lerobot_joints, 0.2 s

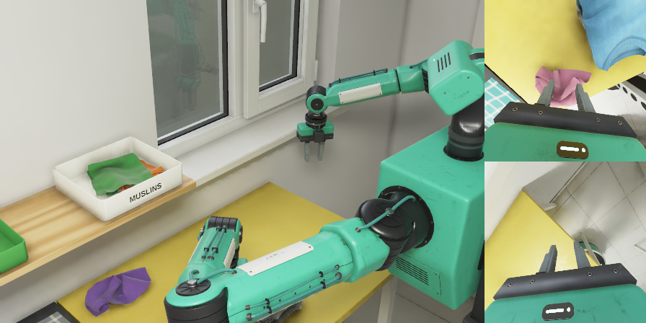R joints 100 37 -115 81 101 -73 -109, 682 -256 943, 0 0 -100, -50 -87 0, 34. L joints 108 85 -126 133 78 -76 10, 376 391 908, 0 1 -100, -63 -78 0, 42. Torso joints 649. Base. Camera -458 1077 1907, 65 -58 -49, -67 -75 0
{"right_j1.pos": 99.9, "right_j2.pos": 36.9, "right_j3.pos": -114.5, "right_j4.pos": 81.4, "right_j5.pos": 100.9, "right_j6.pos": -72.7, "right_j7.pos": -109.1, "right_grip.pos": 31, "left_j1.pos": 108.1, "left_j2.pos": 84.5, "left_j3.pos": -126.4, "left_j4.pos": 132.9, "left_j5.pos": 78.2, "left_j6.pos": -75.7, "left_j7.pos": 10.2, "left_grip.pos": 39, "t1.pos": 649.2, "forward.pos": 0.0, "left.pos": 0.0, "turn_left.pos": 0.0}

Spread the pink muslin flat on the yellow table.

{"right_j1.pos": 99.9, "right_j2.pos": 37.0, "right_j3.pos": -114.5, "right_j4.pos": 81.4, "right_j5.pos": 100.9, "right_j6.pos": -72.7, "right_j7.pos": -109.1, "right_grip.pos": 31, "left_j1.pos": 106.4, "left_j2.pos": 82.9, "left_j3.pos": -126.9, "left_j4.pos": 134.3, "left_j5.pos": 76.5, "left_j6.pos": -74.3, "left_j7.pos": 14.2, "left_grip.pos": 39, "t1.pos": 649.2, "forward.pos": -0.1, "left.pos": 0.0, "turn_left.pos": 0.0}
